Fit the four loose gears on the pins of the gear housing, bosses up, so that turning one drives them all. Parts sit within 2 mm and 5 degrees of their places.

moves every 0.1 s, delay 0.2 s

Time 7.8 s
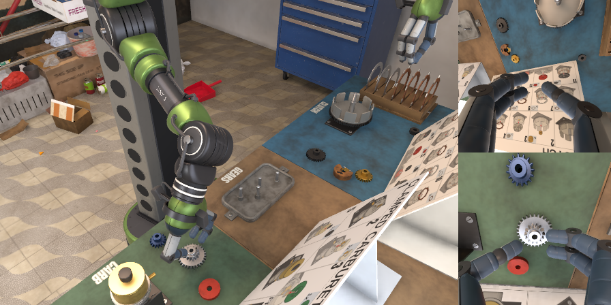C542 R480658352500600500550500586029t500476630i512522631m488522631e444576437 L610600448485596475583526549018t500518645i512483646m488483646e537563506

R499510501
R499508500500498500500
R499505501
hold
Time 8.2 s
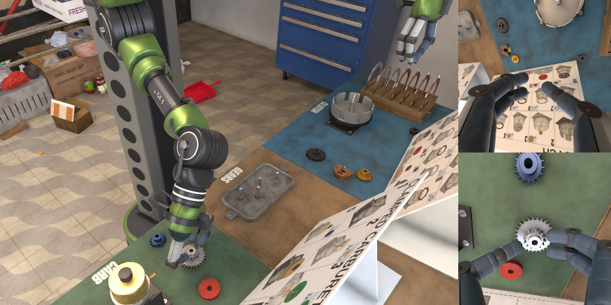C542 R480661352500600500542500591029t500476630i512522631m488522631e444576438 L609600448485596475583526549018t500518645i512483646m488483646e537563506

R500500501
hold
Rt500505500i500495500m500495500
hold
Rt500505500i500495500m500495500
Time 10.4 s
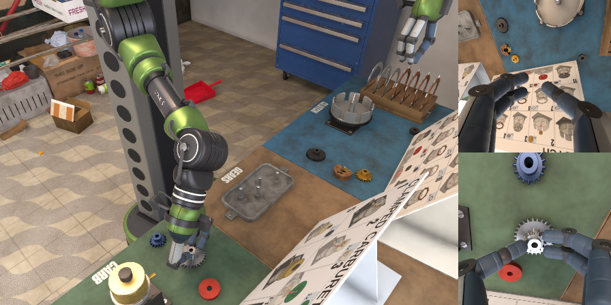C542 R480661352500600500542500591018t500483629i512518631m488518631e444576438 L610600448485596475583526549018t500518645i512483646m488483646e537563506

R518474520500491501500
R529475532500486501500
R538472542500482500500
R543469547500479499500
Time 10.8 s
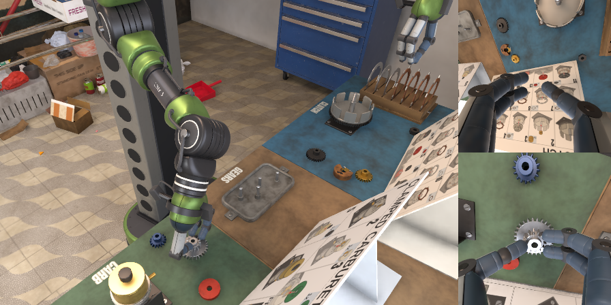C542 R483654356499600500537500593018t500483629i512518631m488518631e441576442 L609600448485596475583526549018t500518645i512483646m488483646e537563506

R546471552501476499500
R548477555501474499500
R550486557501473499500
R550492558501472499500
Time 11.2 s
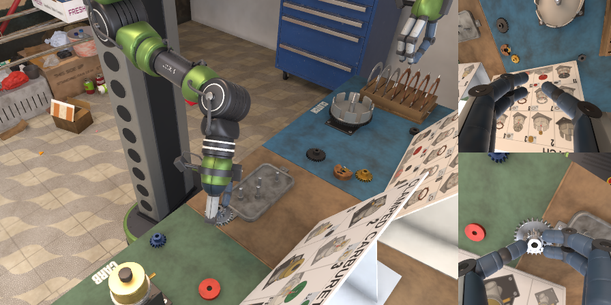C542 R497644372499600499513501599018t500483629i512518631m488518631e435576447 L610600448485596475583526549018t500518645i512483646m488483646e537563506

R548498557501472499500
R545501554501474498500
R539506547501477499500
R532509540501481499500
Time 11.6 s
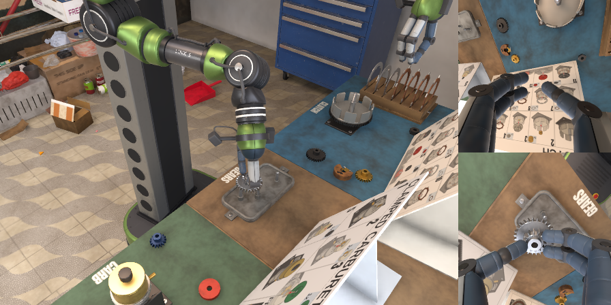C542 R514642391499600499481500598018t500483629i512518631m488518631e433576445 L610600448485596475583526549018t500518645i512483646m488483646e537563506

R522511529501485499500
R514510520500490499500
R507506511500494500500
hold
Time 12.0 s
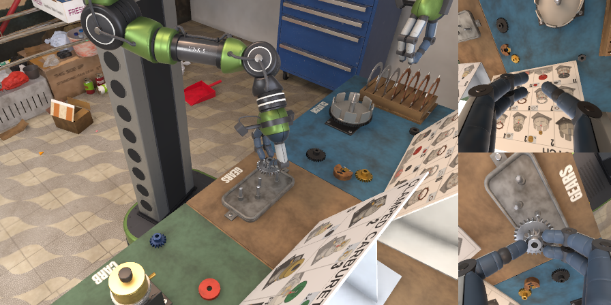C542 R524645404500600500460500592018t500483629i512518631m488518631e435576443 L610600448485596475583526549018t500518645i512483646m488483646e537563506

hold
hold
hold
R495500499
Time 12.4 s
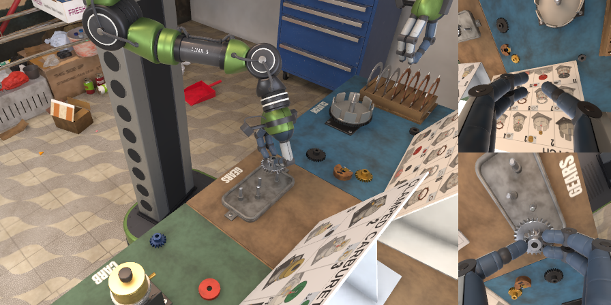C542 R526646405500600500457500590018t500483629i512518631m488518631e435576443 L610600448485596474583526549018t500518645i512483646m488483646e537563506

R490502496
R484505494
R481506492
R482508493
R486508494
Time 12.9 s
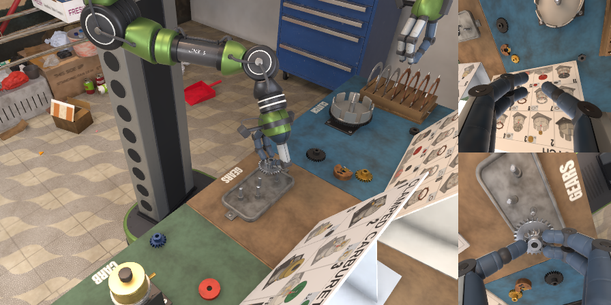C542 R522648404500600500457500590018t500483629i512518631m488518631e433576444 L610600448485596474583526549018t500518645i512483646m488483646e537563506

R491508497
R495507499
R498506500
R499506500
